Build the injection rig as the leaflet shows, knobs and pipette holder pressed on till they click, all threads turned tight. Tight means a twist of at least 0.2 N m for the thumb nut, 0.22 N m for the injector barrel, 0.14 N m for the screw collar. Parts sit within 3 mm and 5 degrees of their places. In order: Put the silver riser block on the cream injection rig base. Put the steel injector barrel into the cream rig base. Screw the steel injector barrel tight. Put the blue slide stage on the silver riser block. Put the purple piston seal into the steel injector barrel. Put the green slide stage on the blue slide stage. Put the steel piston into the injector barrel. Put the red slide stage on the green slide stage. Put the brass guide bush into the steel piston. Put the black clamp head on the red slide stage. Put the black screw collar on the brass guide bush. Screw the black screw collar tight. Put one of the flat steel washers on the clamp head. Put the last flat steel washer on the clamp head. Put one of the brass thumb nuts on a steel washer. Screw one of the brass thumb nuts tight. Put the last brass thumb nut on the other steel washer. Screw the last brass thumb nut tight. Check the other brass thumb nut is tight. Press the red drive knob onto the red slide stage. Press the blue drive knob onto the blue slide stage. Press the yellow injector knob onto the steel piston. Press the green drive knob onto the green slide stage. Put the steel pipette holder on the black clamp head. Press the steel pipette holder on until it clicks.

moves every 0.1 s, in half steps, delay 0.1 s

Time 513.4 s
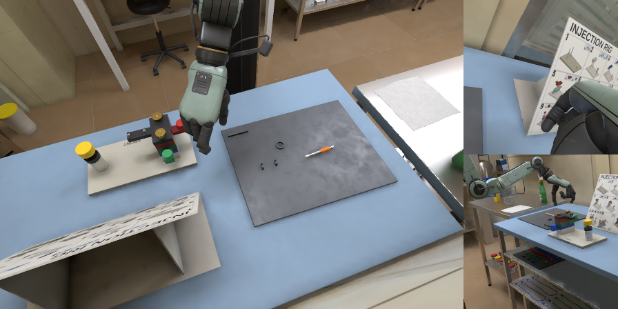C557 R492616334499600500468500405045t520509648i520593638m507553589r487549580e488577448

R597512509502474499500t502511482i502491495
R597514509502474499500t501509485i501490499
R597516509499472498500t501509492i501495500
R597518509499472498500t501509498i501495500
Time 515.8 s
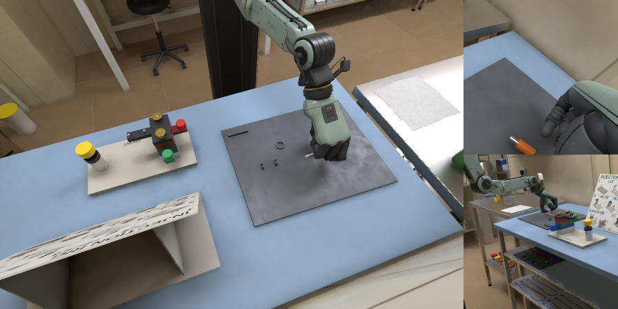C557 R559647340500600500535500406012t523534629i523578631m507553589r487549580e502574440

R499520503
hold
hold
R500504500t499502500i500498500
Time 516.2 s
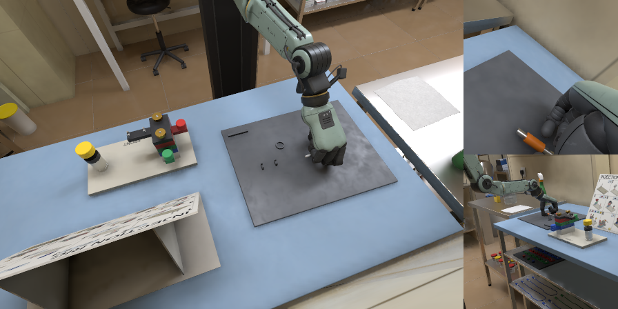C557 R559650340500600500535500406012t523534629i523578630m507553589r487549580e502574440

Rt500505500i501495500
hold
Rt500503500i500496500
R499502503i500496500
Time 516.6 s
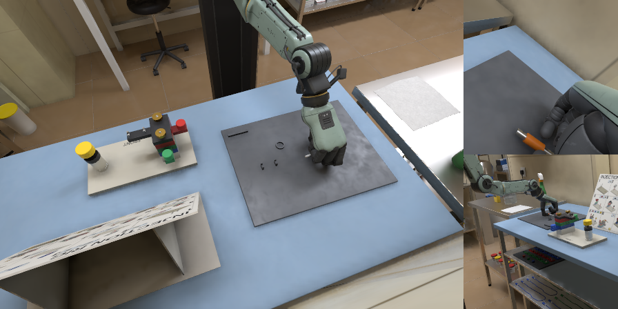C557 R559650340500600500535500406006t522538629i524575630m507552589r487549580e502574440

Rt500501500i500496501
Rt500502500i501496501
Rt500503500i501495500
Rt500503500i501495500
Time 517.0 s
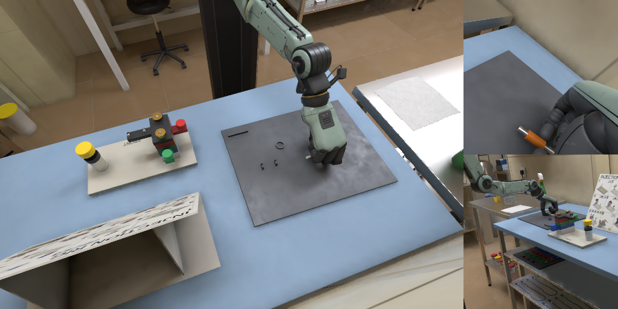C557 R559650340500600500535500406003t522540629i524572631m507552589r487549580e502574440

Rt500504500i500495500
Rt500500499i500499499
Rt500502498i500498498m501500497r500500497
Rm501500496r500500496
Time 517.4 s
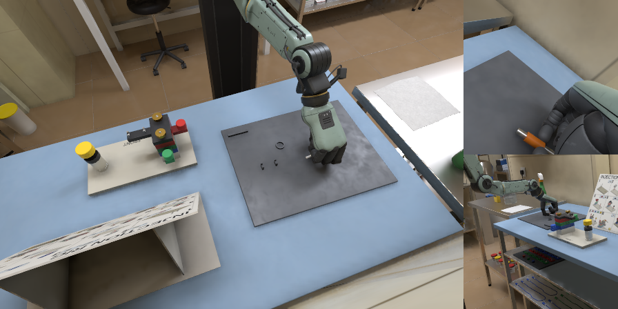C557 R559650340500600500535500406000t522541629i525569630m507552589r487549580e502574440

Rt500503499i500497500
Rm500500496r500500497
Rm500500496r500500497
Rt501503499m500500496r500500497
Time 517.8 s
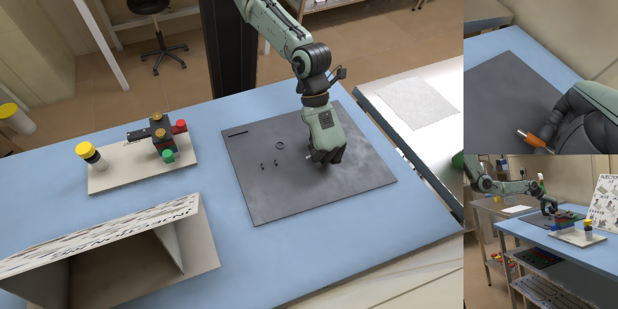C557 R559650340500600500535500406000t522542628i524568630m508553584r487549575e502574440

Rm500500497r500501497
R500500500
R500496500
R500490500
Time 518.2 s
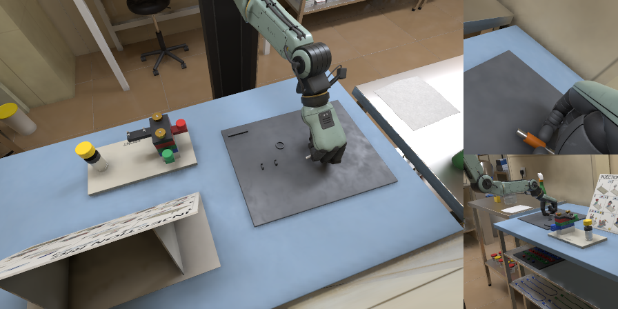C557 R559650340500600500535500406000t522542628i524568631m508553580r487550571e502574440

R498482501
R496472500
R489462500
R474452500
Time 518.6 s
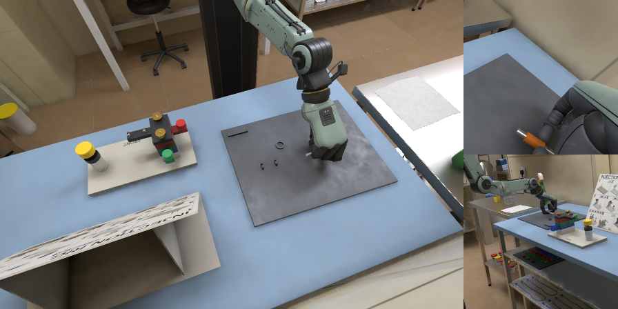C557 R558645340500600500535500406000t522542628i524568631m508553580r487550571e501574442

R452444498
R430444499
R418450500
R410456498502502499500
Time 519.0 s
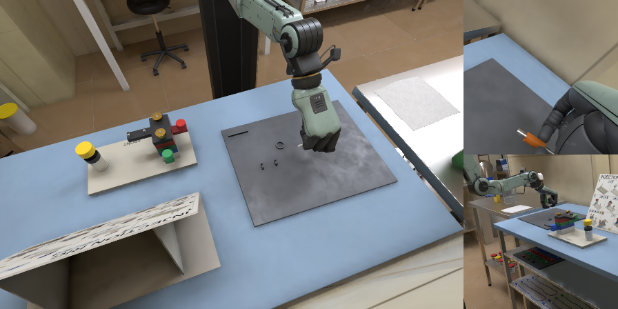C557 R546633340500600499535499406000t522542628i524568631m508553580r487550571e494577447

R406462498
R404466499501502502500
R404470499
R402472500
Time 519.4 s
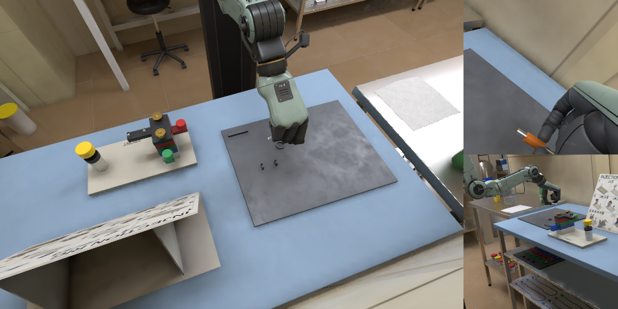C557 R525625340501600499534499406000t522542628i524568631m508553580r487550571e489578451

R402474500501502502500
R402478498
R400480498
R400480498500502500500
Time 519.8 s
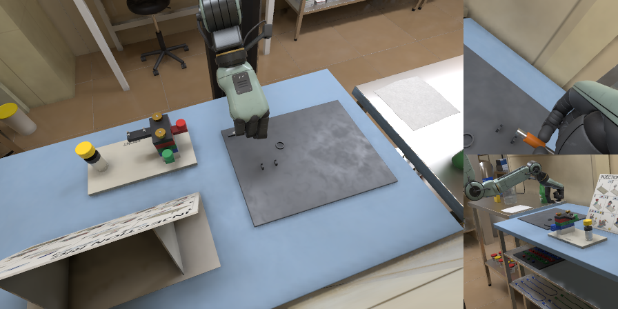C557 R503619340500600499533499406000t522542628i524568631m508553580r487550571e485578452

R402482500
R400484500501502502500
R400486498
R400488498503502501500
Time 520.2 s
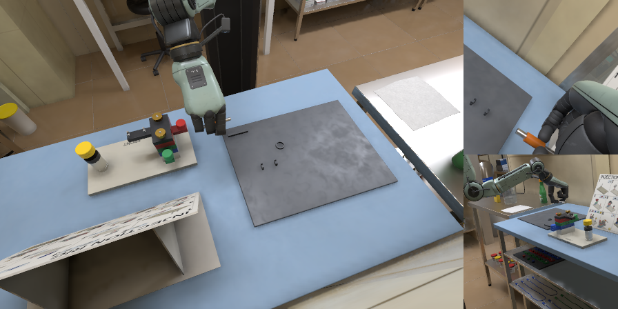C557 R481615340501600499532499405000t522542628i524568631m508553580r487550571e480578450

R400490498
R400492500501502502500
R400494500
R402498500
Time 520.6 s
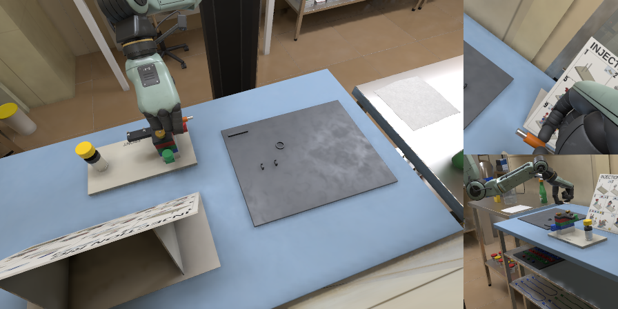C557 R458613340501600500531500405000t522542628i524568631m508553580r487550571e474576445

R406502498
R415508499501502502500t500502500i501497498
R428514500
R450522499
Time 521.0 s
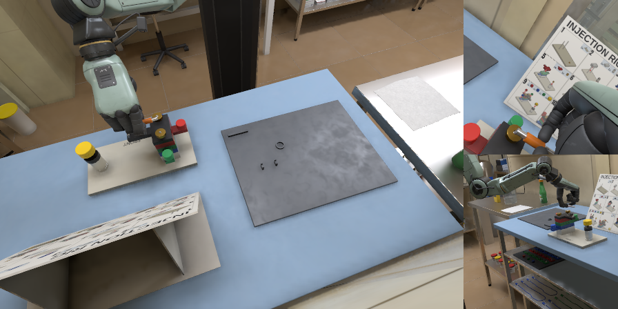C557 R438614340500600500530500405000t522542629i525568631m508553580r487550571e466573440

R470524502500502500500
R487514501
Rt500504499i500497499
hold
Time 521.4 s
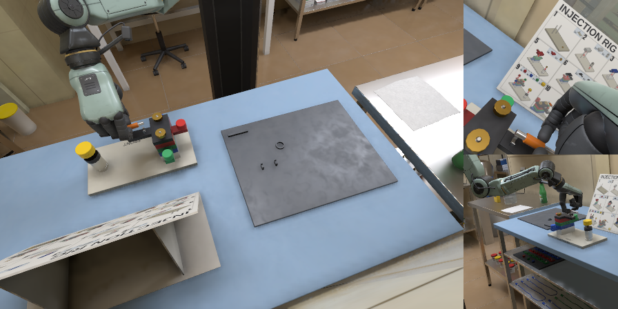C557 R433618340501600500529500404000t522541629i525568630m508553580r487550571e464573439

hold
R500514500501510502500
R500526500501518502500
R501524502498512501500
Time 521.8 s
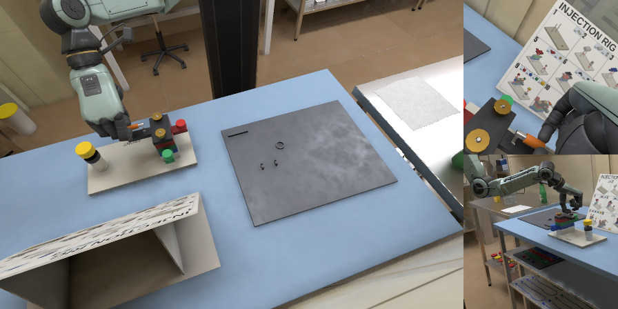C557 R433620340500600501524501403000t521542629i524568631m508553580r487550571e466574441

R501518502498504501500
R500512500
hold
hold
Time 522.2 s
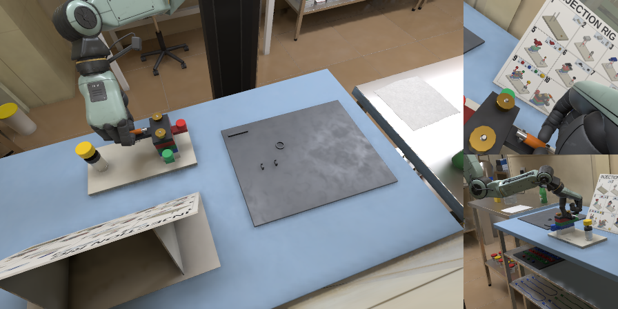C557 R433624340500600500521500402000t522542629i525568630m508553580r487550571e466574442

Rt501502499i500498499
Rt500501500i500499500
Rt500499500i500501500
hold
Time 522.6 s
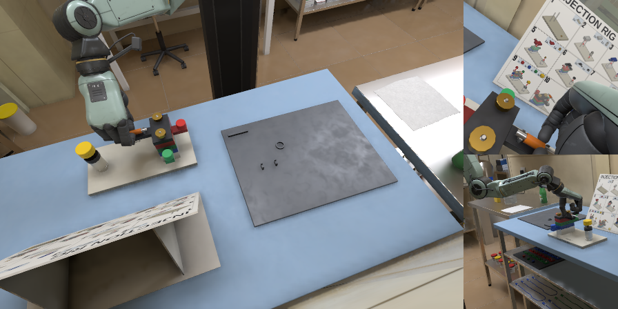C557 R433624340500600500521500402000t522541630i524568631m508553580r487550571e466574442

Rt500499500i500501500
Rt500499500i500502500
Rt500497500i499504500
Rt500495500i499504500
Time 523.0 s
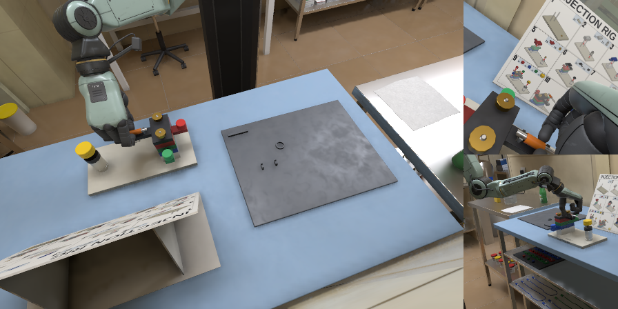C557 R433624340500600500521500402003t521539630i524571630m508553580r487550571e466574442

hold
Rt501499500i500502500m500500504r500499503
Rt501502499m500500506r500499506
R505496502m500500507r500499506
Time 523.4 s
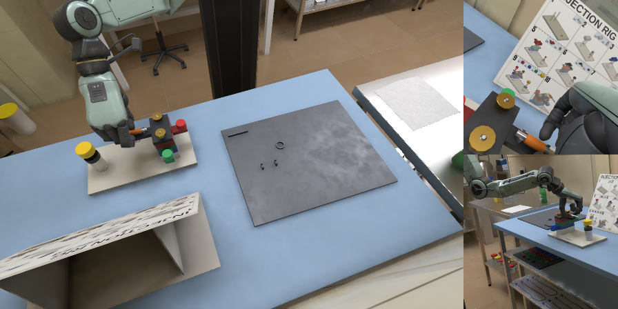C557 R433624340500600500521500402008t522536629i524574631m508552584r487549574e466574441

R510492502m500500505r500500505
hold
Rm499500502
hold
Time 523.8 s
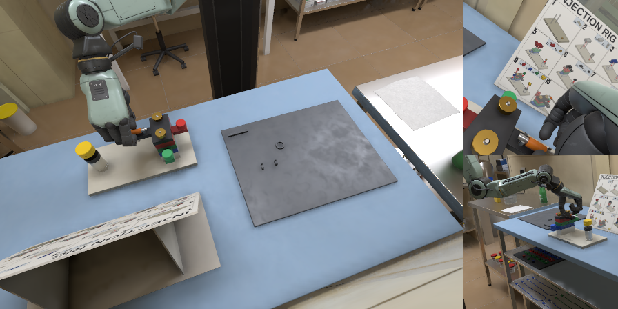C557 R434623340500600500521500402007t522538629i524574631m508552589r487549579e467574442

hold
Rt500503500i500497500
Rt500504500i500495500
Rt500504500
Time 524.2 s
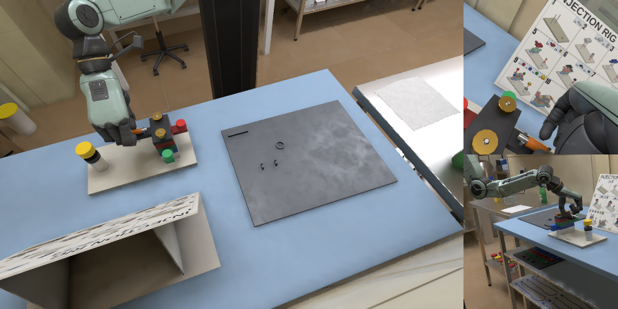C557 R434623340500600500521500402003t522540629i524572631m507552589r487549579e467574442

Rt500503500i501495500
Rt500498500i501495500
Ri501495500
Ri500498500
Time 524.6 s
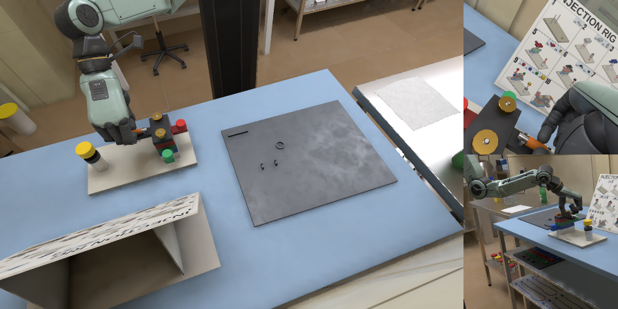C557 R434623340500600500521500402001t522540629i525567631m507552589r487549579e467574442

Rt501509496i501493495m500500499r500500499
Rt502518491i503486490m501500496r500500496
Rt503524487i504480485
Rm500500496r500500496
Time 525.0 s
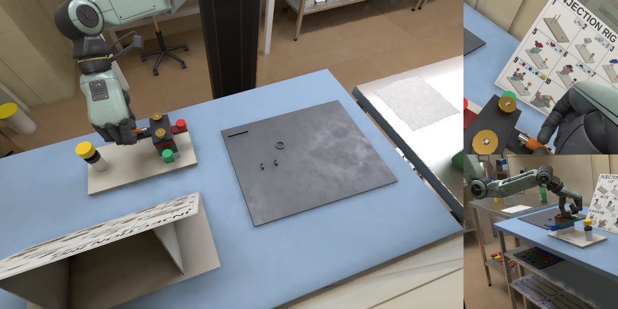C557 R434623340500600500521500402000t522541628i525566631m508552586r487549576e467574442

Rt503524487i505478485m500500496r500500497
Rm500500496r500500497
Rm500500496r500501497
R500504500t503524486i505478484m500500496r500501497
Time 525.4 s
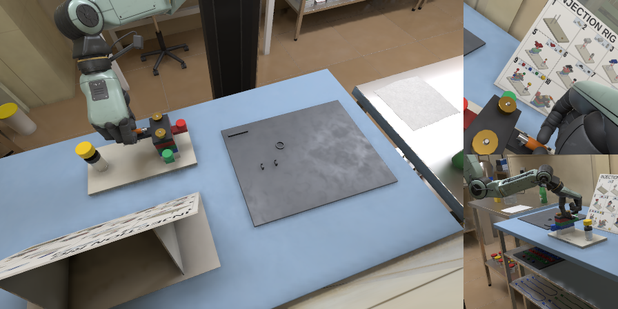C557 R434623340500600500521500402000t522542629i525566631m508552581r487549572e467574442

R500512500
R500520500m500500497r500501497
R500522500
R500524500m500501498
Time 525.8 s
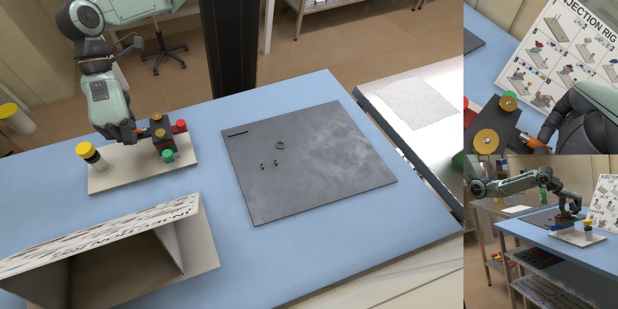C557 R434624340500600499521499402000t522543627i525566631m508553577r487551569e467574442

Ri505479485r499501499
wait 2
R502512499
R502504499
R500496500
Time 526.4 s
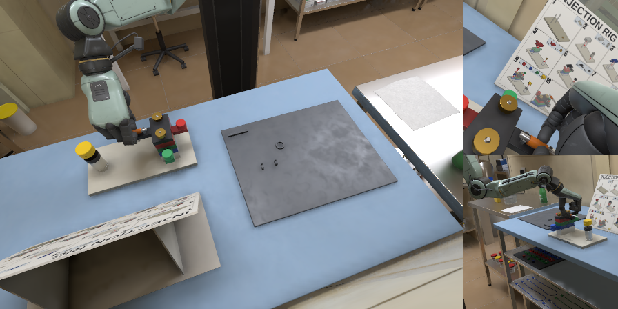C557 R434624340500600500521500402000t522543627i525566631m508553576r486552568e467574442

R500492500
R502490499
hold
hold
Rt503517490i504483488
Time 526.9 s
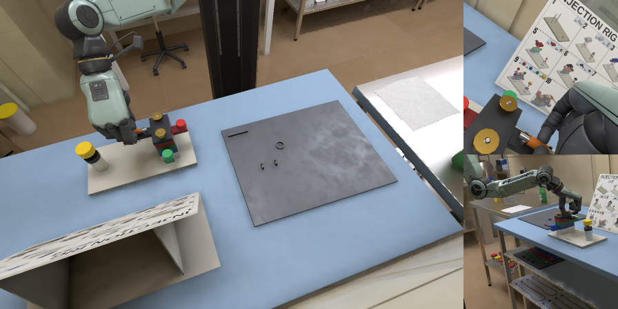C557 R434623341500600500521500402000t522543628i525566632m508553576r486552568e467574442

Rt501506497i501494496
Rt500499500i500501500
hold
Ri500501500
R500500500t500500499i500501500
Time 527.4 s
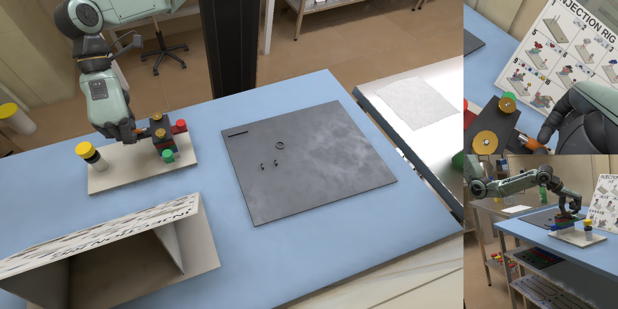C557 R434622340500600500521500402000t522541629i525567632m508553576r486552568e467574442

Rt500497499i499503500
Rt500493499i499508499m500499504r500499503
Rt501492500i499509499m500500507r501498507
Rt500496500m500500507r501497508
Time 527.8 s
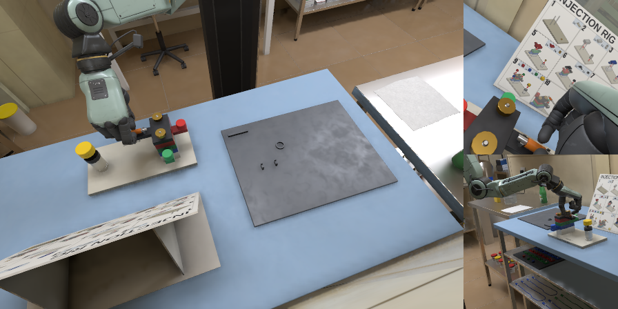C557 R434622340500600500521500402007t522537628i524573631m508553579r486551569e467574442

Rt501500501m500500507r501498507
R500498500t500502501m500499506r500499505
Rm500500505
R500498500r500500502
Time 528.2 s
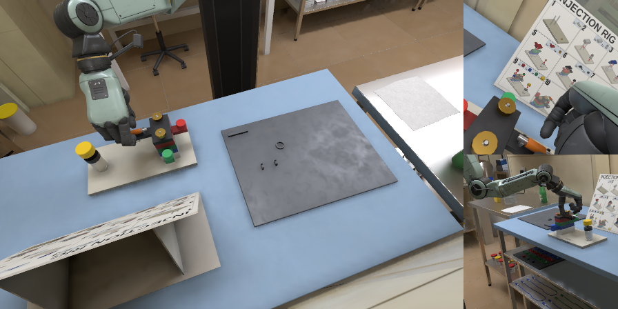C557 R434622340500600500521500402010t522535629i523577631m508552588r487548578e467574442

hold
hold
hold
R501476502t500496500i500503500
R502450506t500493500i499507500
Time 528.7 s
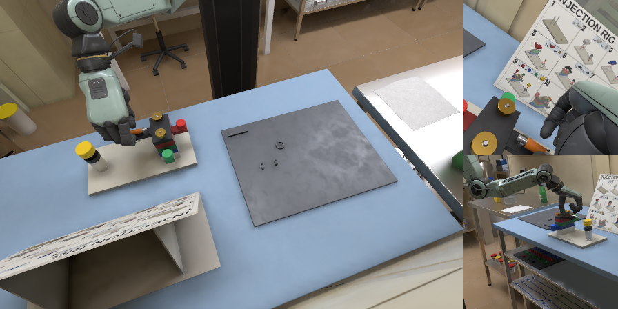C557 R434621340500600500521500402010t522536629i523577631m508553589r487548580e467574442

R507428517t500490500i499510500
R510418530t499489502i498510501
R514416540i499507501
R517422547t499496501
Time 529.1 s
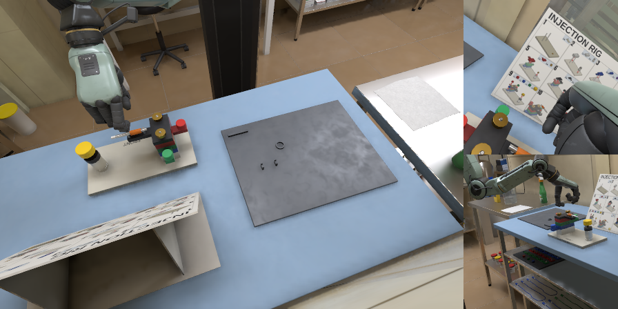C557 R436605345499600499521499402028t522524630i522589631m508553589r487548580e468575444

R517438545t500499500
R515454537
R509476522
hold
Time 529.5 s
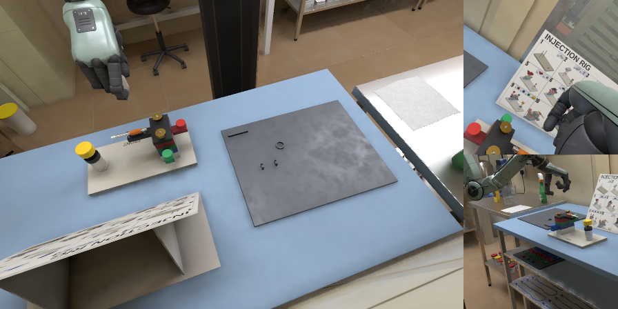C557 R439592354499600499521499402031t522522631i522591632m508553589r487548580e469576447

hold
hold
hold
hold
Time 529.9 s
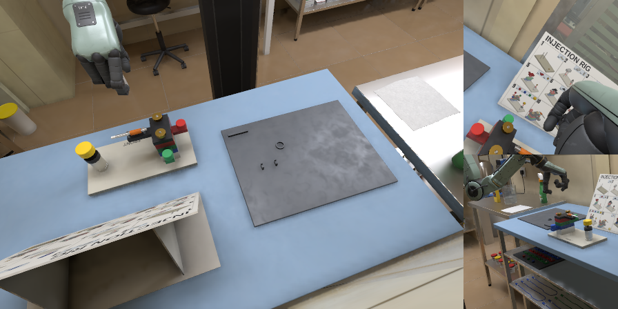C557 R439592354500600500521500402031t522522631i522591632m508553589r487548580e469576446

hold
hold
hold
hold
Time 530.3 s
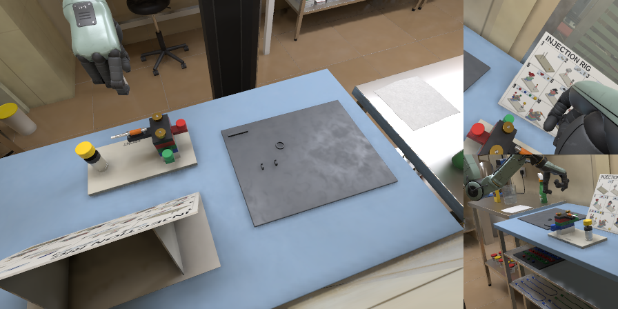C557 R439592354500600500521500402031t522522631i522591632m508553589r487548580e469576446

hold
hold
hold
hold
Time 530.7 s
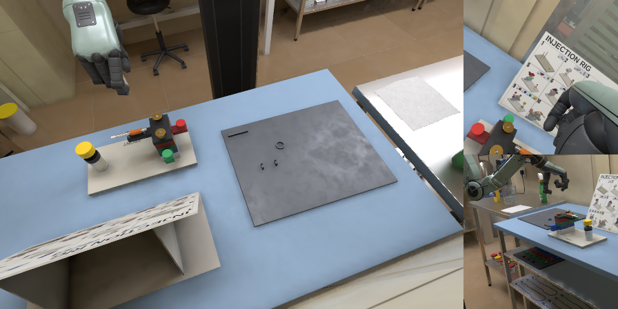C557 R439592354500600500521500402031t522522631i522591632m508553589r487548580e469576446

done
